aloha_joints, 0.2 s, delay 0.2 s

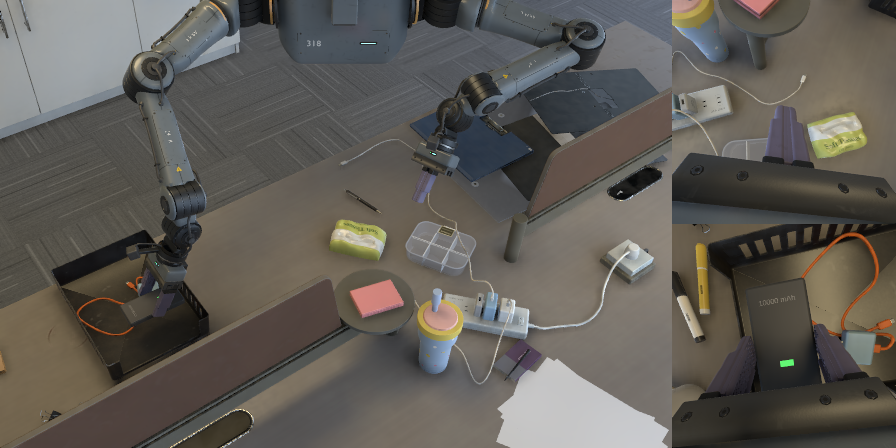R joints 87 38 -123 68 -57 -18 2, 607 -448 105, 25 -40 -88, -85 -53 0, 65. L joints 74 71 -93 139 -40 -32 -84, 414 173 244, 51 -39 -76, -65 -76 -5, 0. Torso joints 457. Base. Camera 1783 -77 1519, -71 3 -71, 3 100 1
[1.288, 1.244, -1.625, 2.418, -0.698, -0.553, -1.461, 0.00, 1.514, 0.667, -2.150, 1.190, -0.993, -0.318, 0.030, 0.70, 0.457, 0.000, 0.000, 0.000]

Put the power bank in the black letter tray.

[1.287, 1.243, -1.625, 2.418, -0.696, -0.554, -1.463, 0.00, 1.382, 0.576, -2.149, 0.964, -0.868, -0.264, -0.077, 0.59, 0.458, 0.000, 0.000, 0.000]
